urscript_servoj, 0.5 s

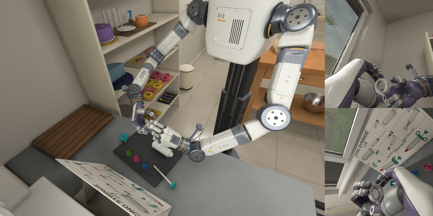R joints 32 36 -51 78 120 -37 35, 567 -56 266, -18 98 0, 82 15 -55, 53, tips 15 13 125, 24 81 126, 6 80 125, -10 41 64, -22 39 59. L joints 34 18 -69 55 26 58 56, 566 -38 268, 21 -98 -5, -55 -7 -83, 32, tips 15 -23 124, 24 -69 125, 7 -70 125, -10 -42 56, -22 -42 51. Torso joints 898. Camera 840 399 787, -47 -61 -64, -76 65 -6
servoj([0.5666, 0.6248, -0.8985, 1.3660, 2.1011, -0.6476, 0.6094]) # right
rq_move(115) # right
set_thumb([0.015, 0.013, 0.125]) # right
set_index([0.024, 0.081, 0.126]) # right
set_middle([0.006, 0.080, 0.125]) # right
set_ring([-0.010, 0.041, 0.064]) # right
set_little([-0.022, 0.039, 0.059]) # right
servoj([0.5893, 0.3061, -1.1965, 0.9598, 0.4606, 1.0209, 0.9707]) # left
rq_move(170) # left
set_thumb([0.015, -0.023, 0.124]) # left
set_index([0.024, -0.069, 0.125]) # left
set_middle([0.007, -0.070, 0.125]) # left
set_ring([-0.010, -0.042, 0.056]) # left
set_little([-0.022, -0.042, 0.051]) # left
set_torso([0.898])

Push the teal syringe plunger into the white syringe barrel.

servoj([0.7561, 0.7649, -1.1188, 1.4911, 1.7995, -0.5392, 0.8383]) # right
rq_move(116) # right
set_index([0.024, 0.080, 0.126]) # right
set_middle([0.006, 0.081, 0.125]) # right
set_ring([-0.010, 0.040, 0.066]) # right
set_little([-0.021, 0.039, 0.059]) # right
servoj([0.5679, 0.5064, -1.2135, 1.2091, 0.4142, 0.6737, 0.8551]) # left
rq_move(209) # left
set_thumb([0.018, -0.037, 0.121]) # left
set_index([0.022, -0.060, 0.123]) # left
set_middle([0.006, -0.065, 0.123]) # left
set_ring([-0.010, -0.043, 0.056]) # left
